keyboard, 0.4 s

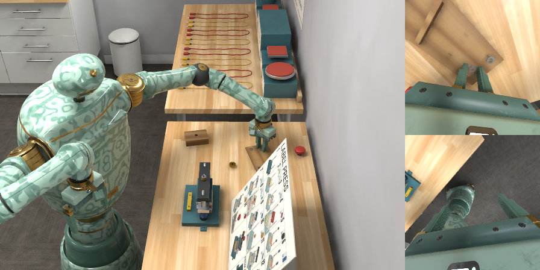R -345 1004 954, 0 100 0, -55 0 -84, 110. L 214 1327 1633, 0 100 0, -68 0 73, 22. Base. Camera 2147, -2 61 79, 100 3 0

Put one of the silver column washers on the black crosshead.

L> x11
